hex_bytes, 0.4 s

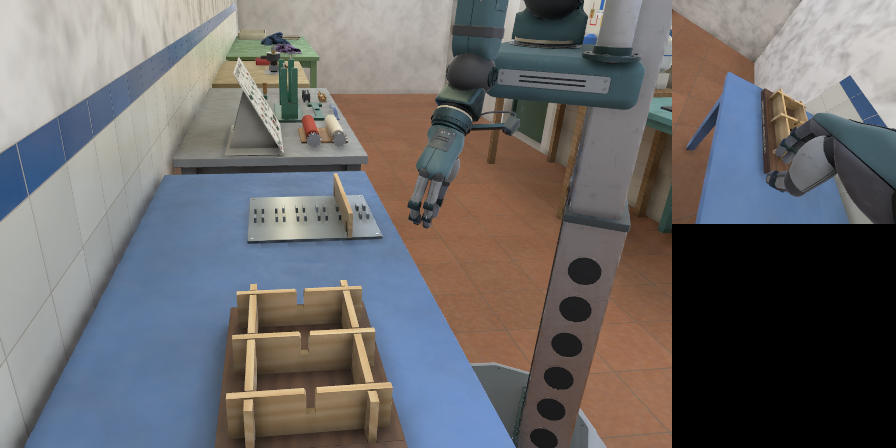R 156 330 782, -10 99 5, -51 0 -86, 24, tips 15 27 124, 21 66 125, 4 66 126. Base. Camera 507, 1 41 91, 100 -2 0

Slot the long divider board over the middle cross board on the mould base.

7FB7FA804800800800C138008008008008008008008008007FE8004FE
